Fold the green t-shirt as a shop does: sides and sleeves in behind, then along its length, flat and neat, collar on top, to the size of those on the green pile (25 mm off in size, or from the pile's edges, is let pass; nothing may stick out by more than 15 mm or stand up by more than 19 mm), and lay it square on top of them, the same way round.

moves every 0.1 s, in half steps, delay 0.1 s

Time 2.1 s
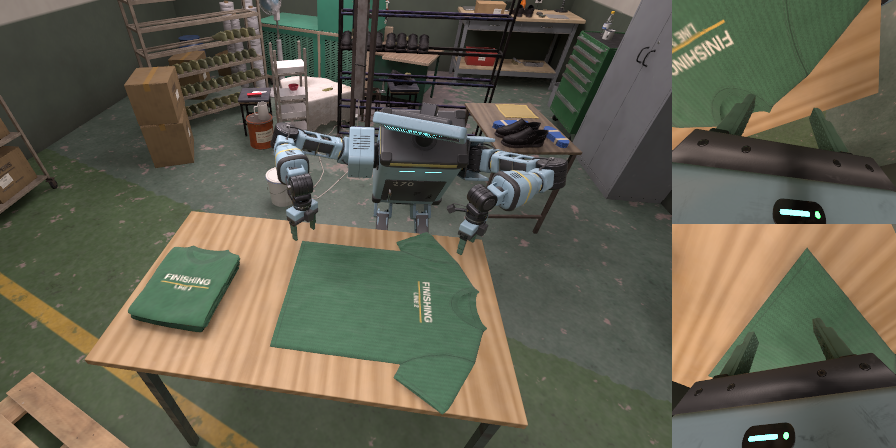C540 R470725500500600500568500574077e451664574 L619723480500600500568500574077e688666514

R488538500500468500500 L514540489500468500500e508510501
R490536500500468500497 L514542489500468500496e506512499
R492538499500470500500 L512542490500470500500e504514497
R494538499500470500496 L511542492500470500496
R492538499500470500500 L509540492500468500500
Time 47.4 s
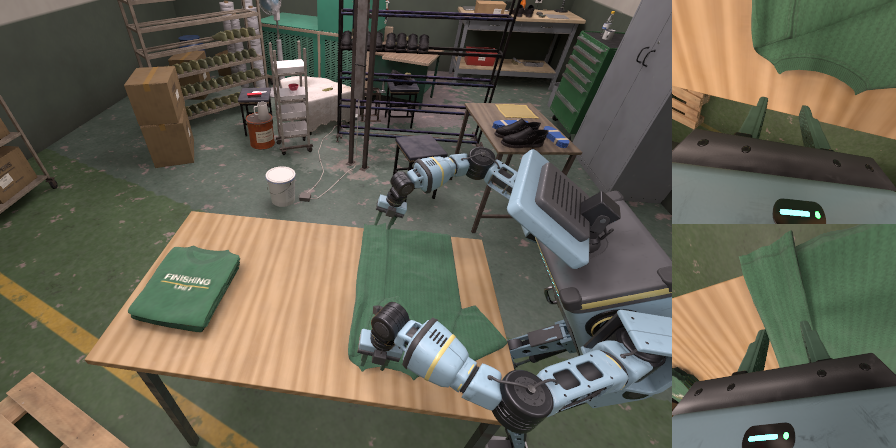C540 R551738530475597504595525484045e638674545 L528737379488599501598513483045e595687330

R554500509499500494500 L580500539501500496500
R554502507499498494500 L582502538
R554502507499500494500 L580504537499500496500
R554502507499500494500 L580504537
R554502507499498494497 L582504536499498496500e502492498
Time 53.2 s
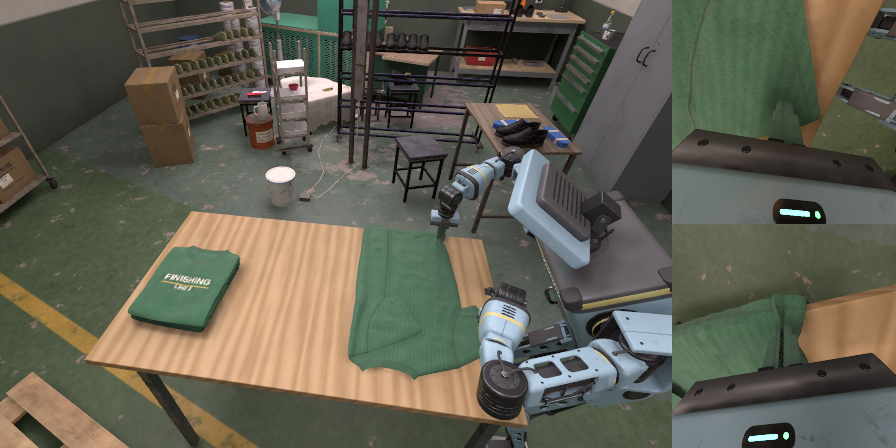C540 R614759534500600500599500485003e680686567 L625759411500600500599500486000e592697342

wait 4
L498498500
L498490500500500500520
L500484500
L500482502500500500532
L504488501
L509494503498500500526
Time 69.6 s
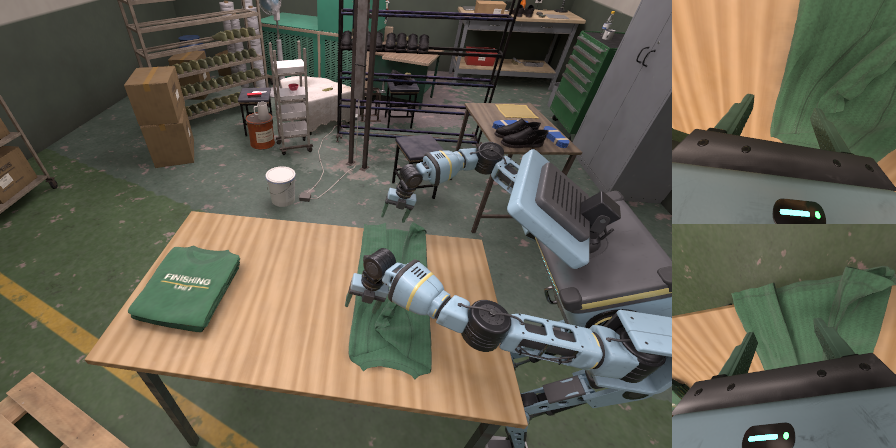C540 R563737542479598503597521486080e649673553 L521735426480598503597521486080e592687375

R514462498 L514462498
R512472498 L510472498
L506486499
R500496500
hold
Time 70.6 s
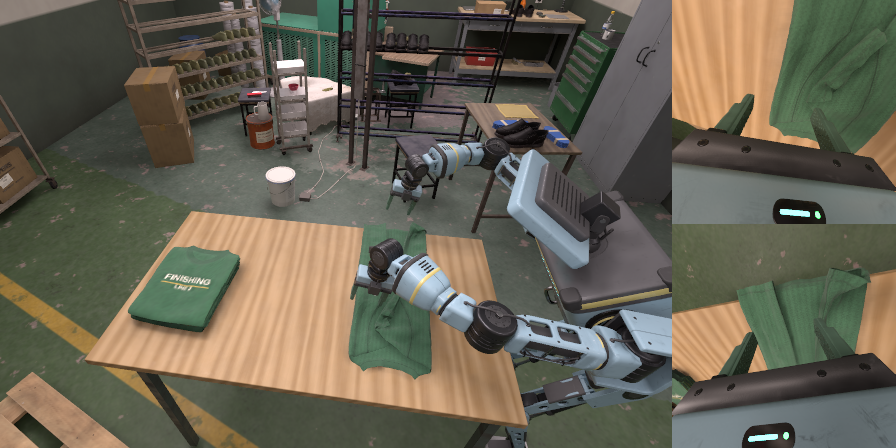C540 R567727541479598503597521487080e653669554 L525726426480598503597520487080e591682371

R533498492502474498500 L518502501502486498500
R537500491503470495500 L525502502502482498500
R539500493503470495497 L531502503501476496500
R539500491501470496500 L535504504503472495500
R539500493501468496500 L537506504503470495500
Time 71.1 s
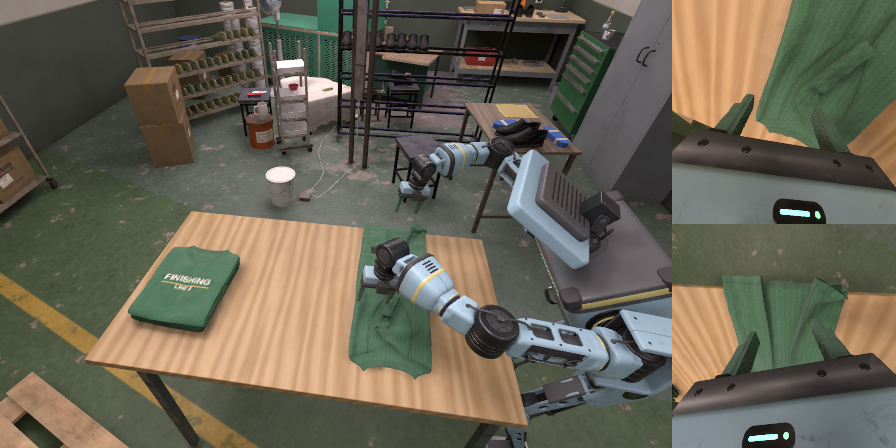C540 R575727539482598501598518512074e659670557 L530727426482598501598518503080e591682368

R539500491503468495500 L539508503503470493500e498494488
R539502491504468497497e527512513 L540508505503470493500
R539506493504470497500 L538508505501470496500
R539508493501470496500 L538512505501468496503
R539506491501468496500 L538512505503468495500
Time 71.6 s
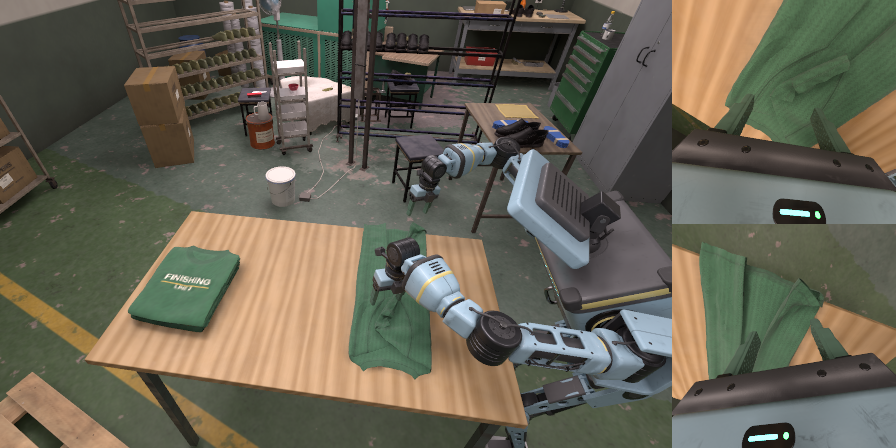C540 R586728537486599498590514541071e667673561 L541729427486599499594513531080e591682364

R539508491503468495496 L537516504503470493500
R537510493503470495500 L535518504501470494500
R537514493503470495500 L533520504501470494500
R535518494501468496500 L531524505503470495500
R533520492501468496496 L527528505503468495500
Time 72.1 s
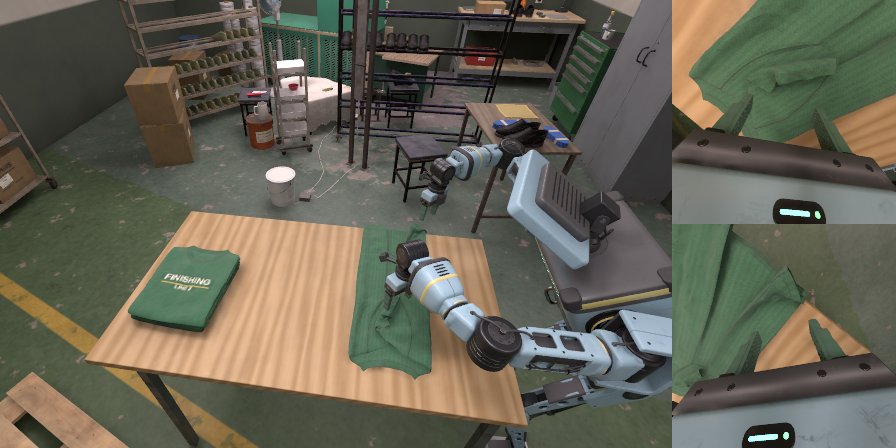C540 R597731534490600497574509566067e673675564 L551733429492600498581508558083e590684361

R531524492504470497500 L523530504503468495500
R528528495504470497500 L521534504503470495500
R522532496501470496500 L515536503501470494500
R518534497501468496497 L511536504501470494500
R512538498503468495500 L507538503503472495500
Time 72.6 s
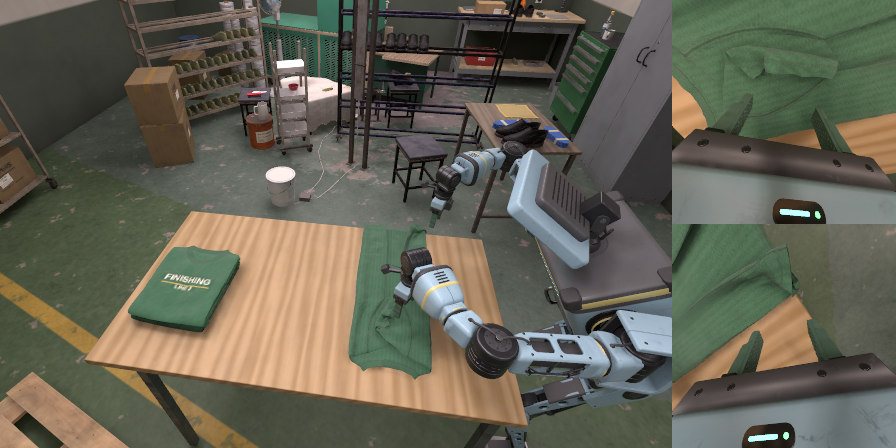C540 R605738532495600497552505586063e677679565 L557742430497600499561503579083e590689360

R508538499503470495500 L502538502504478497500
R502538500504470497500 L500534502502488498500
R500538500502470498496 L498530502
R498538500502474498500e486512499 L498526500
R496536501502480498500 L498522500
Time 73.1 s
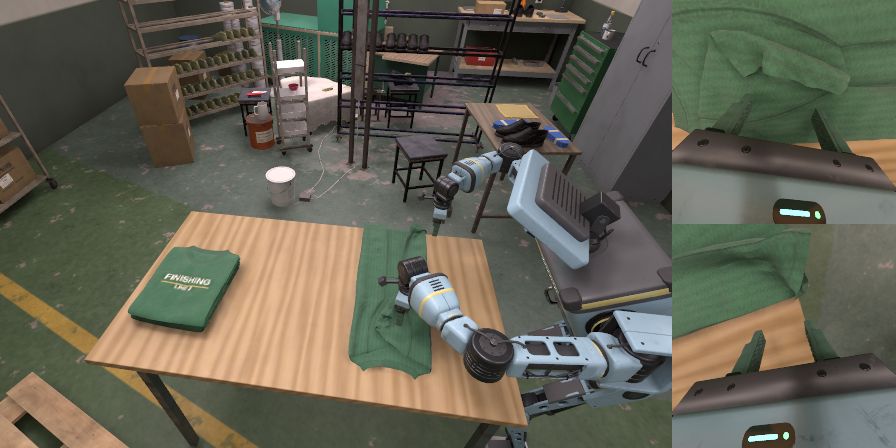C540 R606748532499600499524501597056e675680565 L558752431500600500547500588083e590694360

R496526501 L498514500
R496516501500496500500 L498510500
R498508500
L500502500
hold
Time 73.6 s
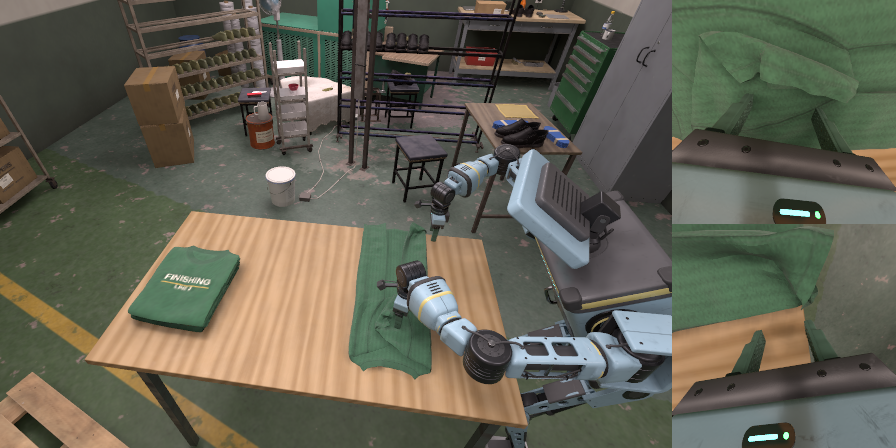C540 R606755532500600500514500599056e672682565 L557755431500600500547500588083e590696361

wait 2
R494500501 L498500500498500500500
R488502502 L494500501
R482502503 L490500502
R478502502 L484500503
R472500503 L480500504
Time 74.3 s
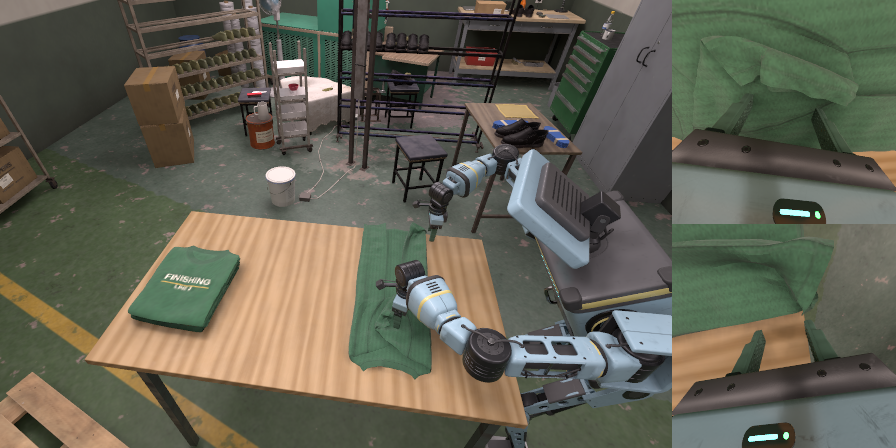C540 R603755533500600500514500599056e670682564 L556756431500600499547501588083e590696362

R470500503 L480500504
R470500503 L481500505
R470500503 L481500505
R470502505 L479500506
R470504505500500502497 L479500506500500502500
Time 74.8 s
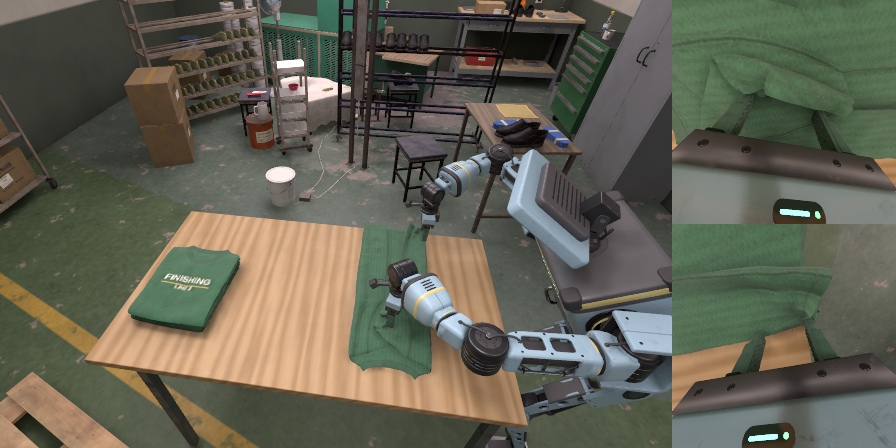C540 R595755534500600500514500599056e663680562 L551755432500600499547501588083e590696366

R470506503500500502509 L479500508503500506500
R470506503 L479500508503500508500
R470506503 L481500507503500508500
R470504503 L479500508506500509500
R470504503 L479500508506500511500
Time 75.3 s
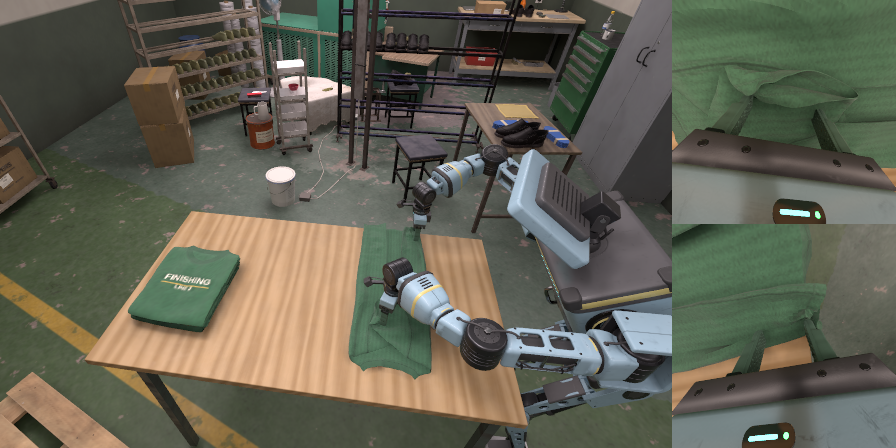C540 R587756535500600500514500599055e656679558 L545755434496600502547501588083e591696369

R470504503 L479500506506500509500
R470502505 L481500505504500509500
R470500505 L479500508504500509500
R470502505 L479500508506500509500
R470502503 L481500507506500509500
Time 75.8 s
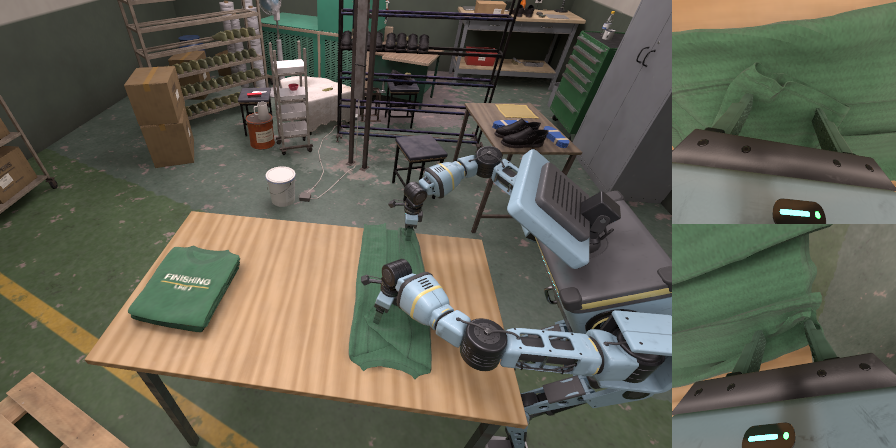C540 R579757536500600500514500599055e650679555 L539755436486599506547501588083e591697369

R468500504 L481500505506500511500
R468500504 L479500508506500511500
R470502503 L479500508506500509500
R470502503 L481500507504500509500
R472500505 L481500507504500509500
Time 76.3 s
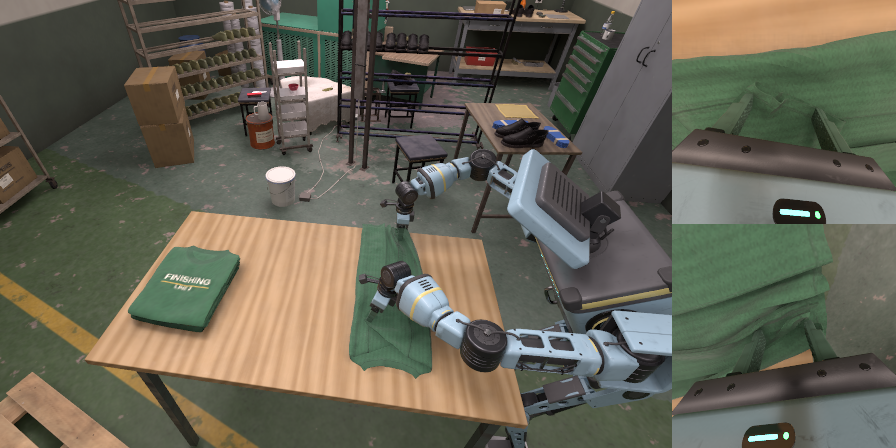C540 R571757537500600500514500599055e643680550 L534755438477597512547500588083e590697368

R476502502 L483500507505500507500
R482502503 L487500504503500506500
R486498502 L490496502503500504500
R492486501 L494484503
R498470500 L496470501
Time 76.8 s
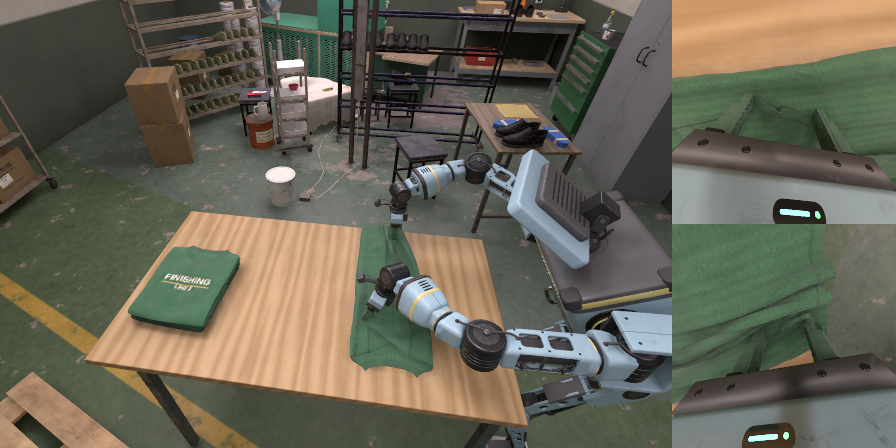C540 R565757538500600500514500599055e638681547 L530755439472595515547500588083e591698369

R504452499 L504454499
R512442498e518480511 L510442498
R516438497 L516438497
R518440499 L520440498
R520438498 L522440498
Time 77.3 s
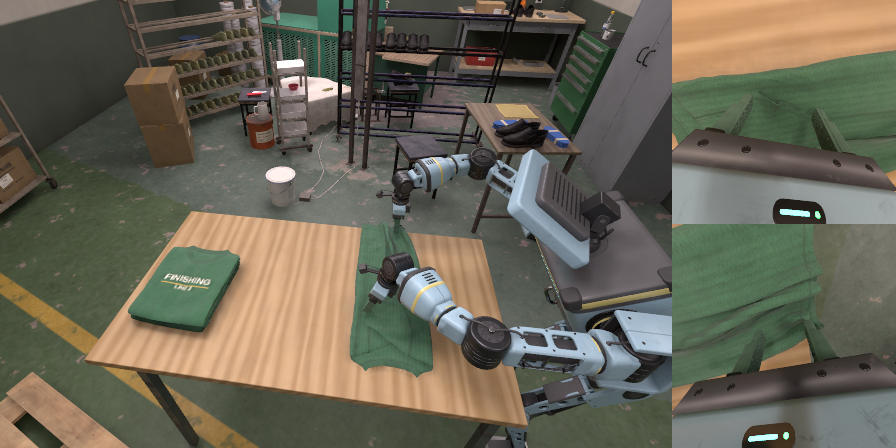C540 R567744538500600500514500599055e641676548 L531742439471595515547500588083e590691367

R522442498 L522442496e501460486
R520452498 L520454496
R516466497 L516466497
R508484499 L508482501500500500500
R502496500
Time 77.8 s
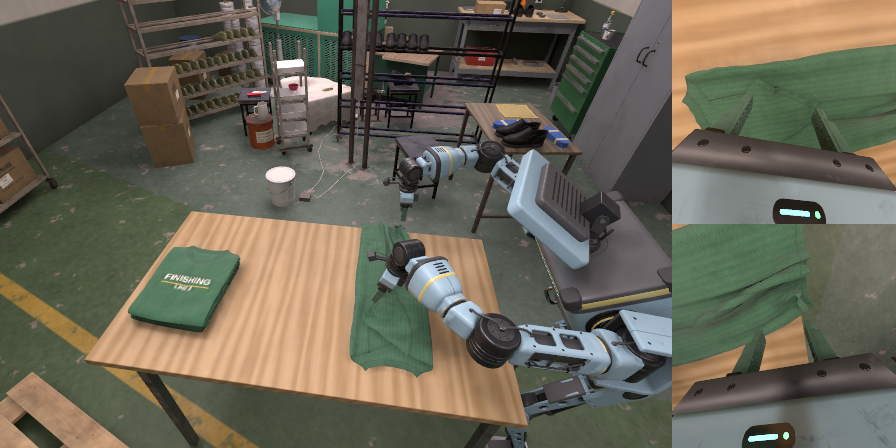C540 R572730537499600500515500599055e647670551 L537728438471595515547500588083e591683363

hold
hold
hold
B499499501
B499497503
B498494504
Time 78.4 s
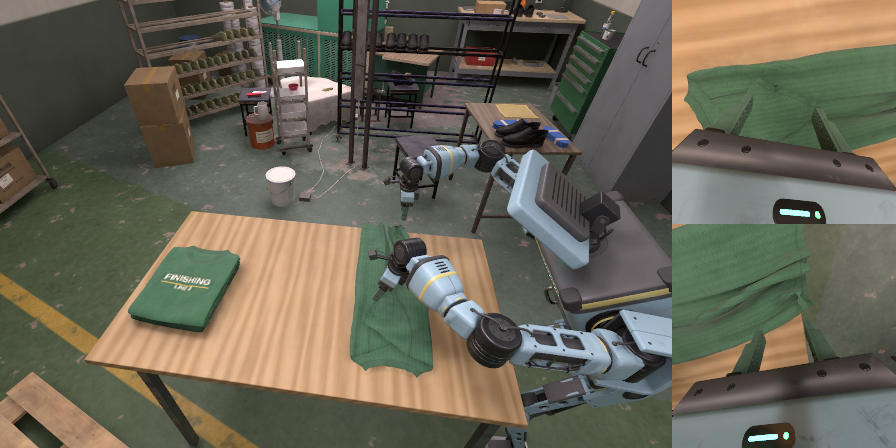C540 R572729537500600500514500599055e647670551 L537728438471595515547500588083e591682363

B497492506
B495489508
B494487510
B494485512
B493483513
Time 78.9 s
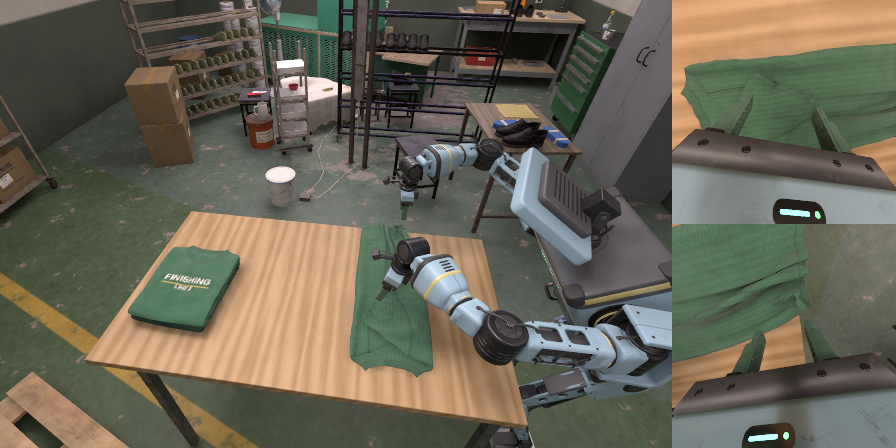C540 R572729539500600500511500599055e646670554 L540728439471595514544500590083e595682365

B492480515
B491478517
B491476518
L500500500 B490475519
B489473521
